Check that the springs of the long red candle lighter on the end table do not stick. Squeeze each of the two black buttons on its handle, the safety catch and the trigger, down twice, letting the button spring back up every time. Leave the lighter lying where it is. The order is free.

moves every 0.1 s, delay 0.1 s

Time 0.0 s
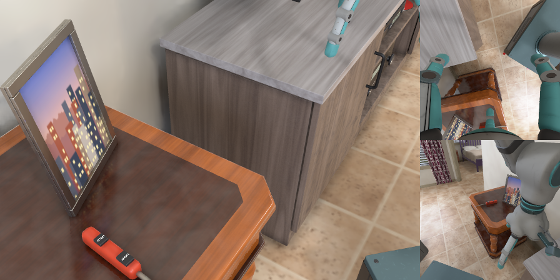C542 R577612452500600500521500402184t500394679i591553679m409553679e625465395

hold
Rt500509504i496498502m504498502
Rt500545512i479490509m520488509
Rt500584508i454478512m544474512
Rt500610486i442471509m556467509
Rt500592470i449474502m549471502
Rt500552475
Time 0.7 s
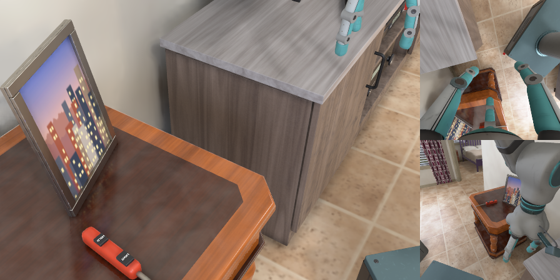C542 R577612452500600500521500402076t500479688i552534691m447530691e625465395

Ri490495499m509494499
Rt500505496i498499499m502499499
Rt500496503i496496490m505498490
Rt500483511i495493469m507497469
Rt500473515i502496450m500501449
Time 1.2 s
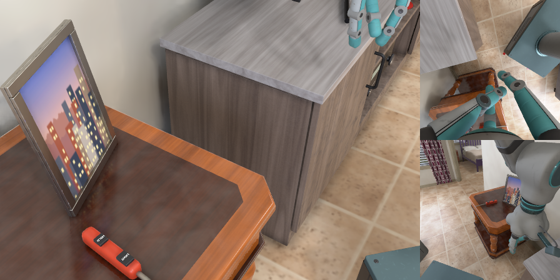C542 R577612452500600500521500402030t500528665i518515684m480511684e625465395

Rt500475513i508501458m493504456
Rt500484507i507504473
Rt500494502i505503493m496503494
Rt500498500i503502496m498501497
hold
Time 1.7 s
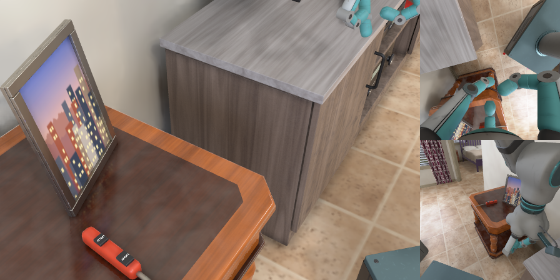C542 R577612452500600500521500402018t500501679i524513635m476514634e625465395

R495500496
R487501490500500501500i500500499
R478502483
R471502476500500502500
R465502471500500503500
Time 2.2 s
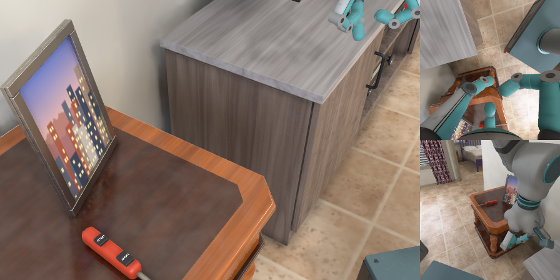C542 R571612448499600500521500402018t500500679i525514632m475514632e623465394

R461503469499500503500
R460504468499500503500
R459503468500500503500
R459504467499500503500
R459504467499500504500
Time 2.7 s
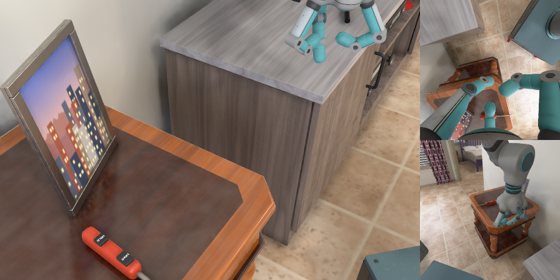C542 R548614429495600500521502402018t500500679i525514632m475514632e613469386

R459504468499500504500
R459504468499500504500
R459505468
R459505468500500503500
R459505468500500504500
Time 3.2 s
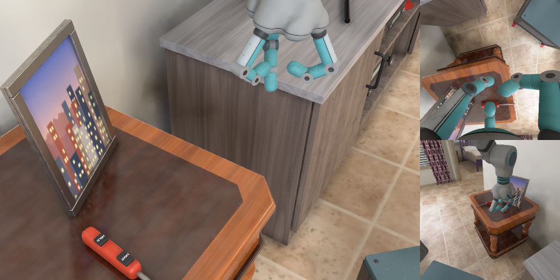C542 R527617413490600500520502402018t500500679i525514632m475514632e605473380

R459506468499500504500
R459507468499500504500
R460507468499500504500
R460508468
R459508469500499503500
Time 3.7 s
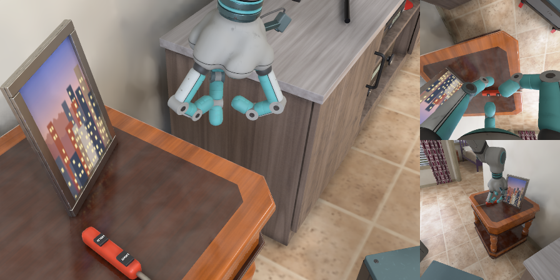C542 R504620395484599500520503402018t500500679i525514632m475514632e595482373

R459509469500499504500
R459510469499500504500
R460512469499500504500
R460514470500500504500
R462516473500500504500
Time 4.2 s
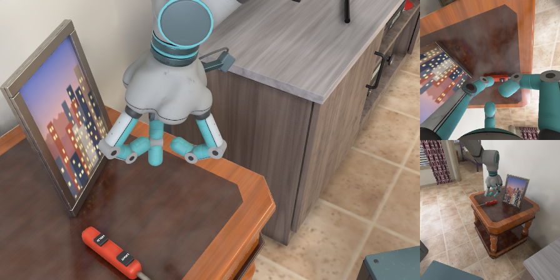C542 R482626378480598499521503402018t500500679i525514632m475514632e584497365

R466516476499500504500
R473517481
R479518487500500503500
R486516493
R492512497
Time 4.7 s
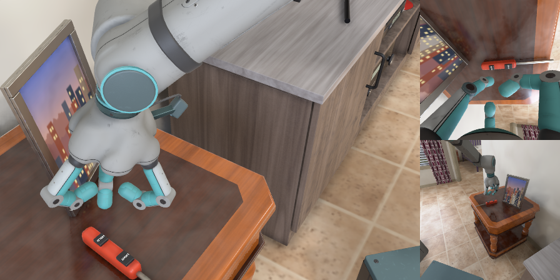C542 R464636365476597499520505402018t500500679i525514632m475514632e575517358

R497507499
hold
hold
hold
R499501500
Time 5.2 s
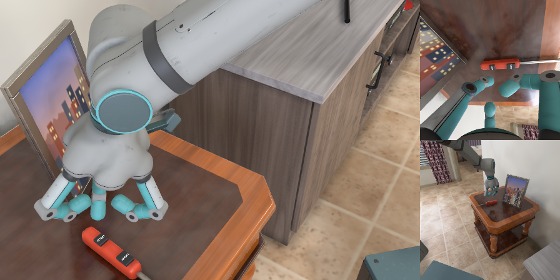C542 R463639364475597499520505402018t500500679i525514632m475514632e574519358

R498506500
R499512500
R499515500
R498515500
R499515500
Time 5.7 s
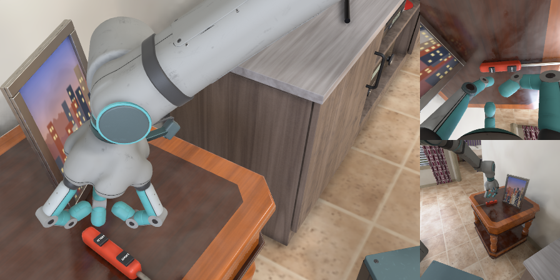C542 R462644364475597499520504402018t500500679i525514632m475514632e573524358

R500515500
R501516502
R501515503
R501510503
hold
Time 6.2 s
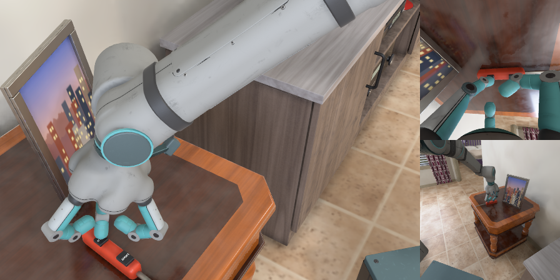C542 R462652365475597499520504402019t500500679i525514632m475514632e572530359

hold
hold
R501495498t500497502
R500488496
R499486496
R500491499
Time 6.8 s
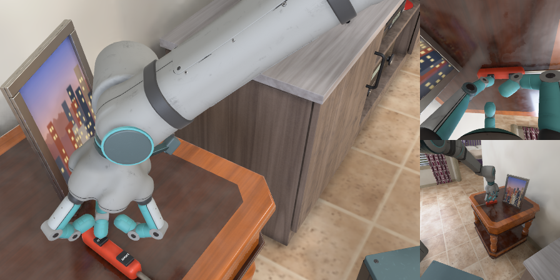C542 R462649365474597499520505402019t500500679i525514632m475514632e573528358

R500499500t500501499
R500506501
R501512502
R501514504
R501510503
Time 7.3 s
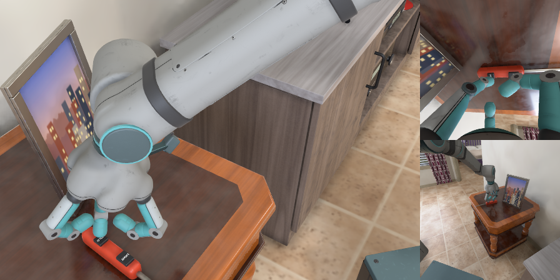C542 R462651365475597499520504402019t500500679i525514632m475514632e572530359

Rt500499501
R501503500
Rt500497502
R501501499t500496502
R500494497
R501487495t500496503
R506484492t500497502
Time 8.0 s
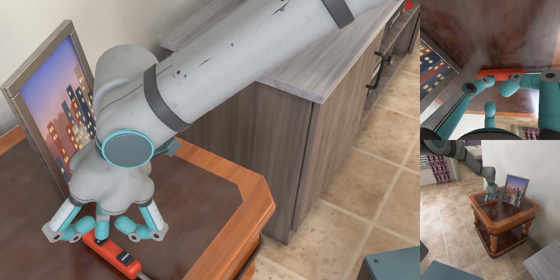C542 R462651365475597499520504402019t500500678i525514632m475514632e572529358

R513488489t500501500
R518494485t500502499
R521500483500500500500
R517505486t500501499
R511509491
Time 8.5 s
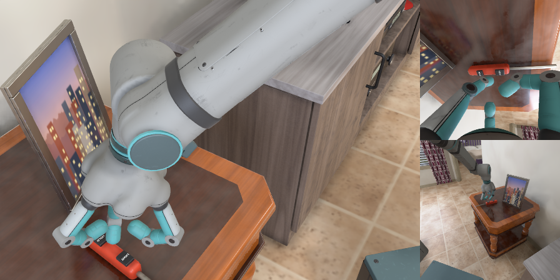C542 R470647357474597499520505402019t500500680i525514632m475514632e576516354

R506513498
R504515502
R502510503
hold
R501503500t500498501
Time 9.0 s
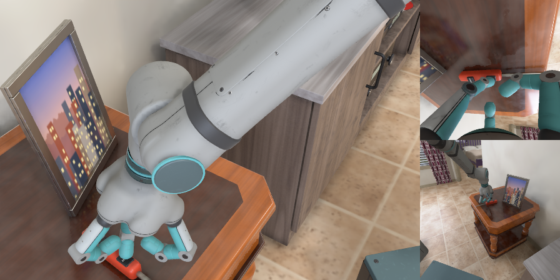C542 R473652357474597499520505402020t500502678i525514632m475514632e576518354

hold
R501502500t500497502
R500495498
R499488496t500497502
R499486497t500497501
R499490499t500499500
R500499500t500501499
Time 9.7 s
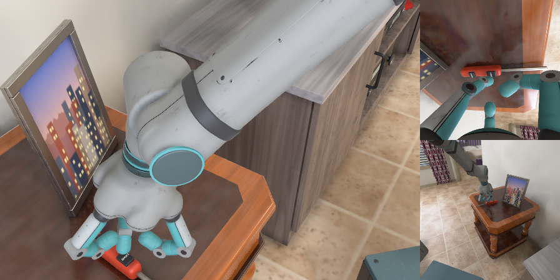C542 R472648356474597499520505402019t500498680i525514632m475514632e577516354

R500506501
R501513502
R502515504
R501510503
hold
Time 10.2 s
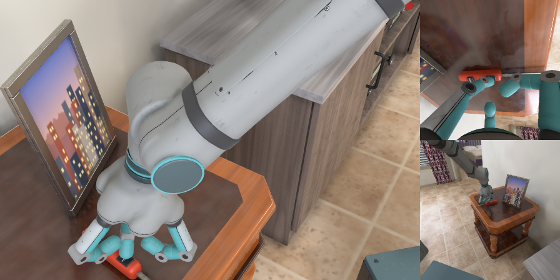C542 R473652357474597499520505402020t500502677i525514632m475514632e576519354

Rt500498502
hold
R501501500t500497502
R501494500t500496502
R502485500t500496502
R503472500t500497502
R506463500t500501500
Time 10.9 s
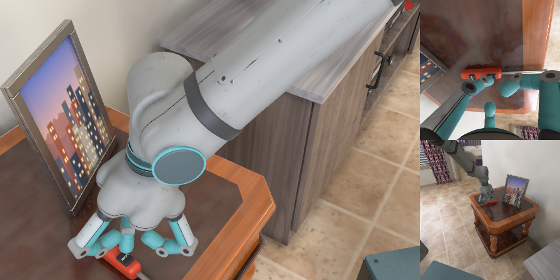C542 R474646357474597499520504402020t500498680i525514632m475514632e578513354

R511457501
R517456501
R519460501
R520468501
R517478501
